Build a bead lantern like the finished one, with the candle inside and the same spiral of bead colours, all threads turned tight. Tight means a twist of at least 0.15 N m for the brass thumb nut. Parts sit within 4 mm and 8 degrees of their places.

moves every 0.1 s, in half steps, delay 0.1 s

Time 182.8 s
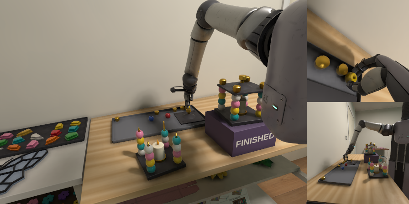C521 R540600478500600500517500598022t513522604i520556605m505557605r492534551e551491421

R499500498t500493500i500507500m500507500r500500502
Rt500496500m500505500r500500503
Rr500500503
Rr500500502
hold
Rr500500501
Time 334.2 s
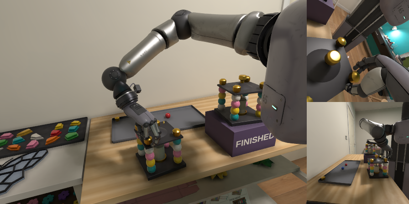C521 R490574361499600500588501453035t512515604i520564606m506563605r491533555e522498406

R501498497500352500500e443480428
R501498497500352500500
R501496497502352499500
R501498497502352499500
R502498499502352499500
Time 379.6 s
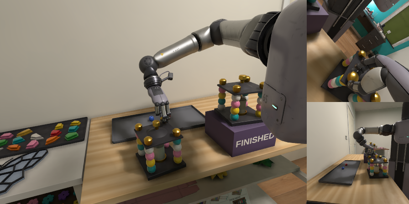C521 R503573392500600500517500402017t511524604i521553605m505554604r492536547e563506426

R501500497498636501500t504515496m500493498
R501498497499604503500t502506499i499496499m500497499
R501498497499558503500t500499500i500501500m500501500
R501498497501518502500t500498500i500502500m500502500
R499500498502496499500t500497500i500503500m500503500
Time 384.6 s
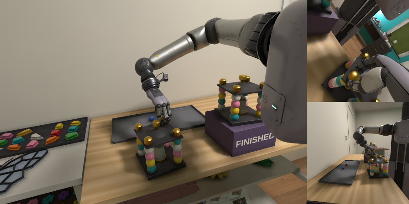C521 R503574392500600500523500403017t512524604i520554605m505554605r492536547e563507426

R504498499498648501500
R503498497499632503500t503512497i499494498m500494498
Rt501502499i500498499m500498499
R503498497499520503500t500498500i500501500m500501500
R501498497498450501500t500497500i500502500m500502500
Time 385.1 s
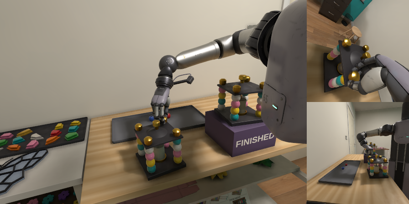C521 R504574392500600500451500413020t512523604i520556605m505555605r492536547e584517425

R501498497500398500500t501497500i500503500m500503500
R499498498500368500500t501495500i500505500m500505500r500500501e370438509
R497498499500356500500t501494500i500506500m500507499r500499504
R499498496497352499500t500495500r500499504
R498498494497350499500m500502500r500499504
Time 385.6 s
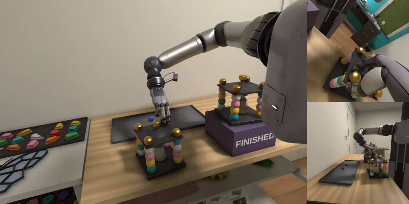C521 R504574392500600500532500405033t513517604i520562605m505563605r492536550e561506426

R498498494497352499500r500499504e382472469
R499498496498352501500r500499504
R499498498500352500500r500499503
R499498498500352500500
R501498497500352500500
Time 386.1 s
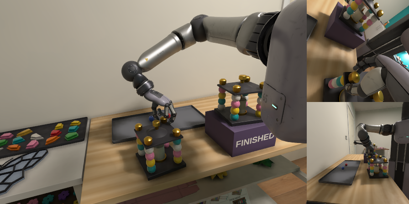C521 R504574392500600500598500481035t512515604i520563605m505563605r492534555e541501420

R501498497500352500500
R501498497500352500500e480484485
R499498498500352500500
R499498498502352499500
R499498498502352499500t500505500i500495500m500495500
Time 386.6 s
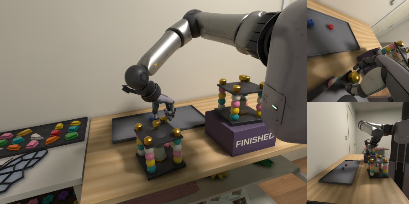C521 R504574392500600500566500576035t512515604i520563605m505563605r492534555e537497417

R501498497500352500500t500510500
R501498496500366500500t500507500i500495500m500495500e562498528
R501496496500408500500i500495500m500494500
Rt500498500i500495500m500495500
Rt500503499i499499499m500499499
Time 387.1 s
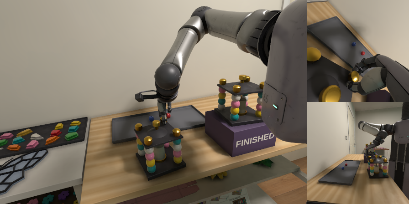C521 R504574392500600500491500600022t513521605i520556605m505555606r492534555e546496421

Rt501510498i499497499m500498498r500500499
Rt501517495i499495498m500495497r500500497
Ri499494498
Rt502516495i499492498m499493498
R500498500500502500500t502516495m499492497r500500498
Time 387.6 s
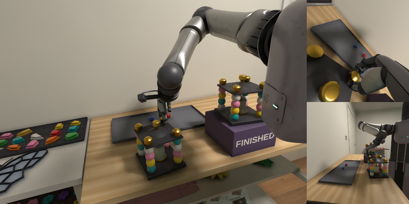C521 R504574392500600500489500599018t512524604i520555605m505554604r492534552e546496421

R500498500500508500500t502518495i499491498r500500498
R500498500500528500500t502518494r500500498
R500500500500568500500r500500498
R500500500502608499500r500500498
R499500498502634499500
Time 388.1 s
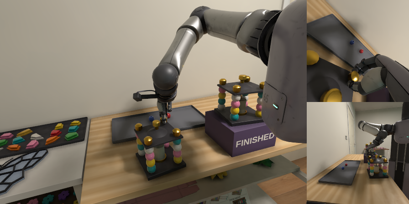C521 R504574392500600500519500598017t512523604i520554605m505553604r492534549e541495419

R499498498502646499500t503519494i499493498m500494498r500501498
R501498497500648500500e479522492
R501498497500650500500
R501498497500650500500
R502498499500650500500t505519494r499501499
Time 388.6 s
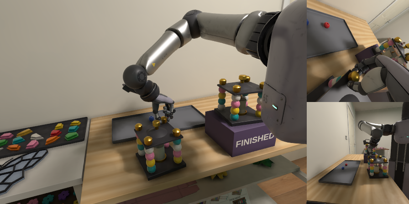C521 R504574392500600500590500545017t511524604i520554605m505553604r492535548e537498417

R502498499500650500500
R502498499499652498500
R502498499499652498500
R502498499499652498500
R502498499500650500500
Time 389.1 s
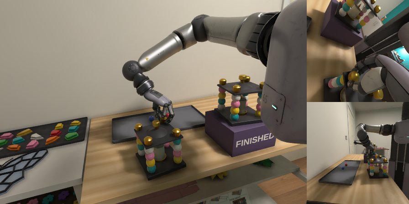C521 R503574392500600500577500436017t512524604i520554605m505554604r491536547e548502423

R502498499500650500500
R504498499500650500500
R504498499498652501500
R503500497498652501500t504517494i498491497m500492497
R503498497498634501500t503511497i499494498m500495498
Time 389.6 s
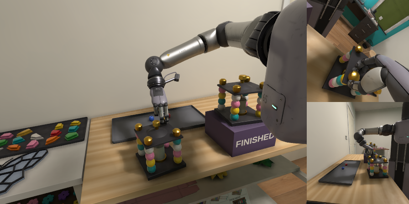C521 R503574392500600501483501401017t512525604i520555605m505554605r491536547e575512427

Rt501502500i500498500m500499500
R501498497498522501500t500499500i500501500m500501500
R501500497498452501500t500498500i500502500m500502500
R501500497499400498500t501497500i500503500m500503500
R499498498500368500500t501494500i500505500m500505500r500500501e370438509
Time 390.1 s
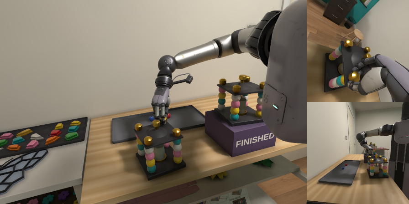C521 R504574392500600500472500404023t511522604i520557605m505558605r491536547e578513426

R497498497498356501500t501493500i500506500m500507500r500499504
R496498495498352501500m501506500
R498498494497352499500m501502500r500499504
R499496496499352498500r501499504e382472469
R499496496499352498500m500499500r501499504
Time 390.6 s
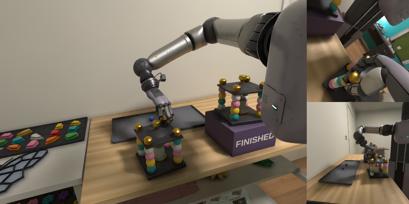C521 R504574392500600500568500427035t512516604i520563605m506564605r491535552e551503424

R499498498500352500500r500499504
R499498498498352501500r500500502
R501498497500352500500
R501498497500352500500
R501498497500352500500
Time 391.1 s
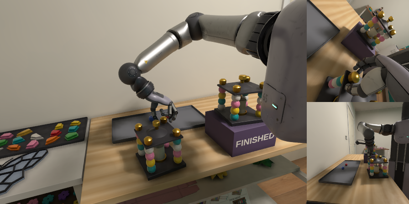C521 R504574392500600500597500522035t512515604i520563605m505563605r492534555e538499418

R499498498500352500500e496484493
R501498497502352499500
R501498497502352499500t500506500i500494500m500494500
R501498497500352500500t500503500i500496500m500497500
R501498496500366500500t501507499m500497499
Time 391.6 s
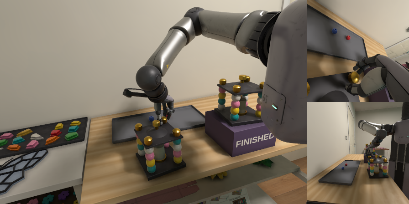C521 R504574392500600500529500596028t512519604i520560605m505560605r492534555e540495418

R501498496500408500500t500503500i500496500m500496500e549504520
R501498496502452499500t500503500i500495500
R499498496t500497501i500495500m500496501
Rt500501500i500499500m500499500
Rt501509498i499496499m500497499r500500499
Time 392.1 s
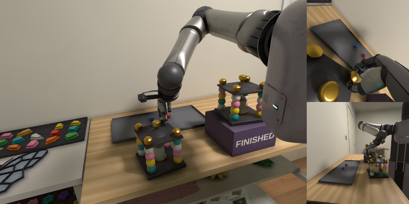C521 R504574392500600501489499599023t513520605i520556606m505555605r492534555e546495421

Rt501516496i499493498m500494497r500500497
Rt501517495i499492497m500493497
R500498500500506500500t501514496
R500498500500514500500t501514496i499491498m499493498r500500498
R500498500500544500500t501512497i499493499m499494499r500500498
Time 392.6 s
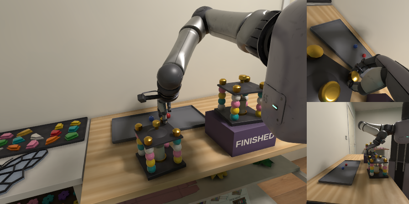C521 R504574392500600500491500600018t512523604i520554605m505554604r492534552e546495420

R500498500500582500500r500500498
R500498500500612500500t502514496m500495498r500500498
R499500498500626500500t502516495i499493497m500494497r500500498
R501500497500632500500t503518494i499492497r500501498e472520490
R501498497502634499500t503519494m500493497r500501498
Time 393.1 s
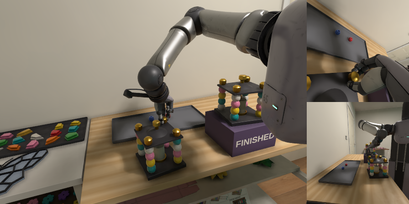C521 R504574392500600500558500581018t512523604i520553605m505554605r492534549e537496417

R501498497502634499500
R501498497502634499500r500501499
R502498499500634500500t504519494
R502498499500634500500
R502498499500634500500
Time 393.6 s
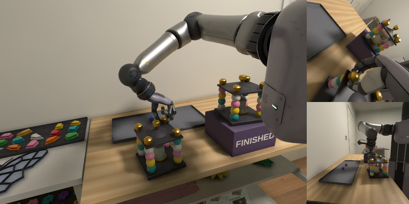C521 R503574392500600500600500501018t512523604i520553605m505554605r492536547e539500419

R502498499500634500500
R502498499500634500500
R502498499500634500500
R502498499500634500500
R502498499500634500500
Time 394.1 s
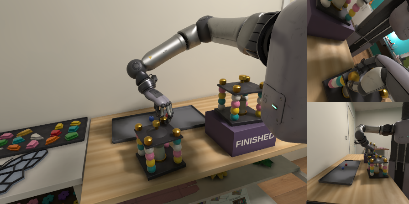C521 R503574392500600500559500419018t512523604i521553605m505554605r492536547e553504424

R502498499500634500500
R502498499500634500500
R501498497501634502500
R503498497499634503500t504516495
R501498497499600503500t502507498i499496499m500496499
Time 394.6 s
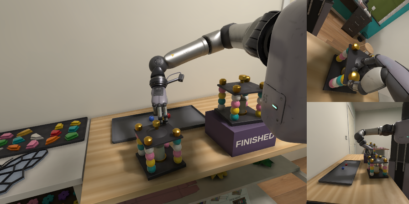C521 R504574392501600500470501405017t512524604i521554605m505555605r492536547e578513426

R501498497499550503500t500499500i500501500m500501500
R501498497501480502500t500498500i500502500m500501500
R499500498500420500500t500497500i500503500m500502500
R499500498500378500500t500496500i500504500m500503500e383442516
R497498499500360500500t500494500i500506500m500506499r500499503
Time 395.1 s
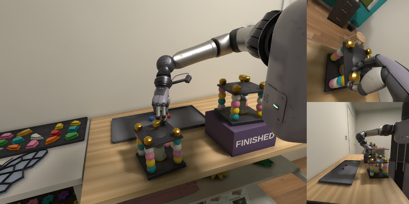C521 R504574392500600500472500404023t512522604i521557605m505558606r492536547e580515426

R496498495498352501500m500506499r500499504
R498498494498352501500t501496500i499504500m500504500r500499505
R498498494498352501500r500499505
R499498496500352500500m500500501r500499504
R499498498499352498500m500499500
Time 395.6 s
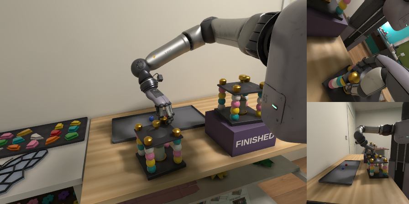C521 R504574392500600500568500426035t513516604i520563605m505564605r492534553e554504424

R501498497499352498500e424482466
R501498497499352498500r500500501
R501498497500352500500
R499496498500352500500
R499498498500352500500
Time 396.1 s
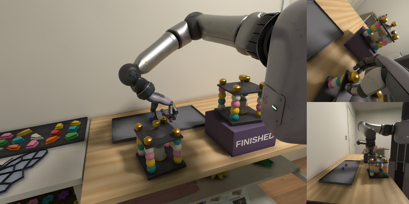C521 R504574392500600500595500532035t513516604i520563605m505563605r492534556e537498417

R499498498500352500500e504486499
R501498497500352500500t500501500i500499500m500498500
R501498497500352500500t500509500i500490500m500490500
R501498497500354500500t500503500i500498500m500499500
R501498496502386499500t500499500i500499500m500499500
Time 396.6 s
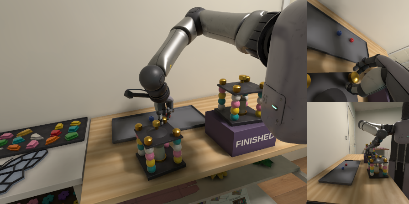C521 R504574392500600500519500598025t513520604i520558605m505558605r492534556e541495419

R501496496502430499500t500498500i500495500m500496500
Rt500507499i500495499m500494499r500500499
Rt501515497i499492498m500492497r500500497
Rt500503500i500499500m500498500r499500500
Rt500501500i500499500m500499500r500500501
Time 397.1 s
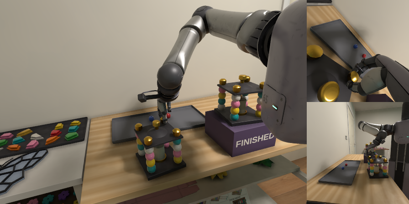C521 R504574392500600501489500599019t513523604i520555605m505554604r492534554e546495421

R499500498500504500500t501508498i499495499m500495499r500500499
R499500498500510500500t501516495i499491497m499492496
R499500498500526500500t501517494i499491497m499491496
R499500498500562500500t501518495i499490498m500491497r500500498
R499500498500598500500i499491498r500500498e454510483
R499500498500620500500t503517495r500500498
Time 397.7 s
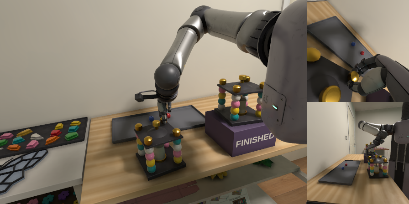C521 R504574392500600500502500600017t512523604i520554605m505553604r492534553e544495419

R499500498500630500500r500500498
R499500498500632500500
R499500498502634499500r500500498
R499500498502634499500
R499500498500634500500
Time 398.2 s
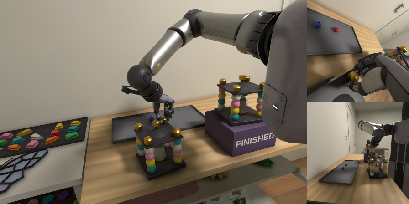C521 R504574392500600500584500554017t511523604i521553605m506553605r492534549e536498417

R500500500500634500500t505517495m499493497r500501498
R500500500500634500500
R500500500500634500500
R500500500500634500500
R502500499500634500500t505517495r500501499e585526533
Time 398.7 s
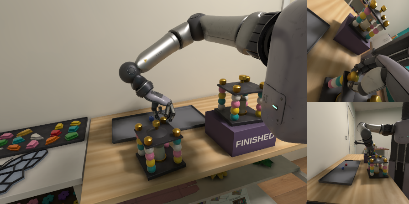C521 R504574391500600500596499472017t511523604i521553605m505553605r492535547e542501420

R502500499500634500500
R502500499500634500500
R503500501500634500500
R503500501500634500500
R502500499500636500500
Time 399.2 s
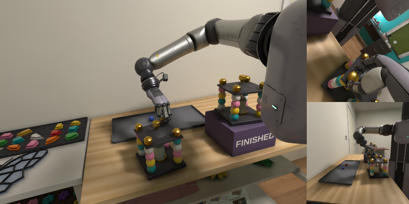C521 R503574392500600500525500403017t512524604i521553605m505553605r492536546e565508426

R504500499501636502500t505517495i498490497m500492497r500501500
R504500499501620502500t504511497i498493498m500495498
R503500497499574503500t501502500i500498500m500499500r500500501
R503500497499516503500t500499500i500501500m500501500r500499500
R501500497500448500500t500497500i500502500m500502500
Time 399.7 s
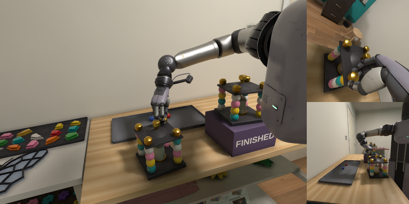C521 R504574392500600499450499413018t512523604i521554606m505554605r492536547e584517425

R501502497502398499500t500496500i500504500m500503500
R499500498500366500500t500495500i500507500m500505500r500500501
R497498499498354501500t501495500i500507499m500507499r500499504e360444498
R497498497498352501500i500505500m501506500r500498505
R498498494498352501500t501497500m501503500r500498505
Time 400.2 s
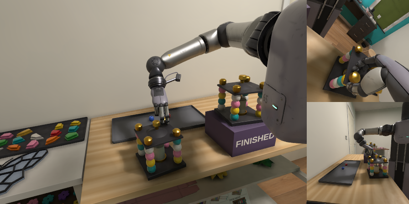C521 R504574392501600500522500402031t512518604i520562605m505561605r492535549e561506426

R499498496498352501500r500499505
R499498498498352501500i499500500r500500504
R499498498500352500500
R499498498500352500500
R501498497500352500500
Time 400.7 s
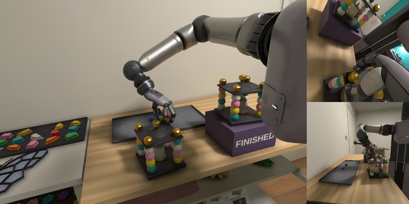C521 R504574392500600500595500470035t513516604i520563605m506563605r492534555e541501420

R501498497500352500500
R501498497500352500500
R499498498502352499500e494484494
R501498497502352499500
R499498496500352500500t500505500i500495500m500494500
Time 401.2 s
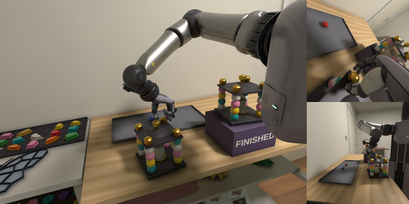C521 R504574392500600500573500568035t513516604i520563605m506563605r492534555e537497417

R501498496500352500500t500510500m500490500
R501496496500366500500i500495500m500495500
R501496496502408499500t500503500i500494500m500495500
R501498497502452499500t500499500i500499500m500499500
Rt500507498i500497499m500496499r500500499
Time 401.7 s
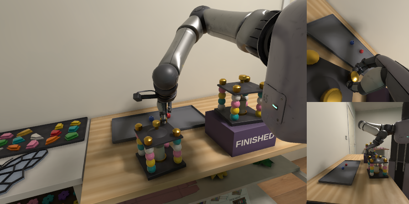C521 R504574392500600500493500600021t513522604i520556606m506555605r492534555e545495420

Rt501514496i499495498m499494497r500500497
Rt501516495i499493498m499493497
R499498498i499493498
Rt502516496i499492498m500492498r500500498
Rt502516495r500500498
R498498501t502517495i499491498r500500498
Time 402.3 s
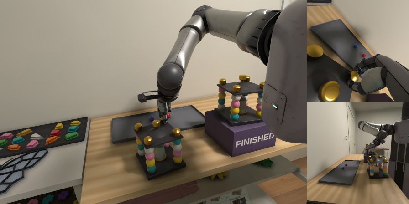C521 R504574392500600501489499599017t513524604i519555605m505553605r492534552e546495420

R498498501m500492497r500500498
Rt502518494i499491497r500501498
Rr500501498
Rr500501498
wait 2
R497498499500506500500
R497498499500514500500m500493497r500501499
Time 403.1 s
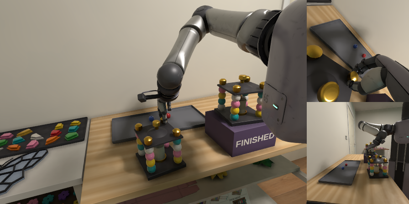C521 R504574392500600500490500599017t513524604i519554605m505552605r492535548e546495421

R498498501500546500500
R498498501501588502500e456508481
R498498501501624502500
R497498499500642500500
R497498499500648500500
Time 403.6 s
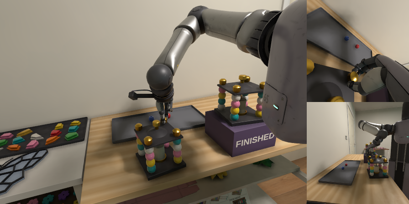C521 R504574392500600500538500593017t511523604i519553605m505552605r492536547e539496418

R499498498502650499500
R500498500502650499500
R500498500502650499500
R500498500500650500500t506519494i499494498e535526522
R500498500500650500500
